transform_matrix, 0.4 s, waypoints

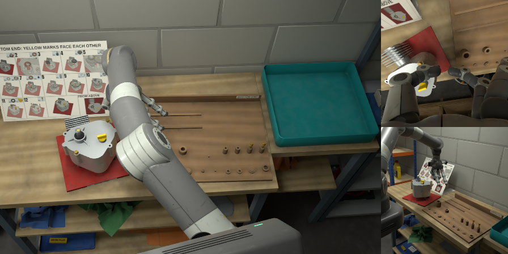R 701 222 196, 0 0 -100, -39 -92 0, 14, tips 0 -20 158, 30 125 157, 0 17 160, -30 125 157. Base. Camera -160 240 1441, 52 -15 -84, -21 -98 4
matrix: 0.923 -0.386 0.003 0.701 -0.386 -0.923 0.001 0.222 0.002 -0.002 -1.000 0.196; gripper: 0.014; thumb: 0.000 -0.020 0.158; index: 0.030 0.125 0.157; middle: 0.000 0.017 0.160; ring: -0.030 0.125 0.157
base: 0.000 0.000 0.000

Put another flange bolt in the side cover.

matrix: 1.000 0.015 -0.007 0.665 0.015 -1.000 -0.003 0.084 -0.007 0.003 -1.000 0.197; thumb: 0.000 -0.019 0.158; index: 0.030 0.124 0.157; ring: -0.030 0.124 0.157
